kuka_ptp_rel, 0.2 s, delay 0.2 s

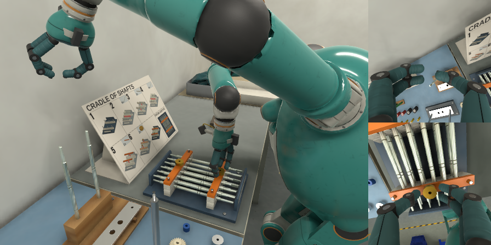R joints 109 6 -79 95 86 -86 -148, 282 170 91, 1 0 -100, -17 -99 0, 36, tips 0 -27 145, 12 26 146, -12 26 147. L joints 138 84 -101 79 -82 78 -99, 615 410 410, 51 10 -86, -43 -83 -35, 19, tips 0 18 129, 12 -17 131, -12 -17 130. Torso joints 439. Base. Camera 153 796 554, 34 -83 -43, -93 -38 1

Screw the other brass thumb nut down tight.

R: PTP_REL {A1 -0.14, A2 -0.05, A3 -0.19, A4 0.02, A5 -0.25, A6 0.13, A7 -0.09}
R: GRIP(17.1)
R: SET_thumb({thumb_x 0.0, thumb_y 7.3, thumb_z -1.0})
R: SET_index({index_x 0.0, index_y -6.8, index_z -0.5})
R: SET_middle({middle_x 0.0, middle_y -6.3, middle_z -1.0})
L: GRIP(18.6)
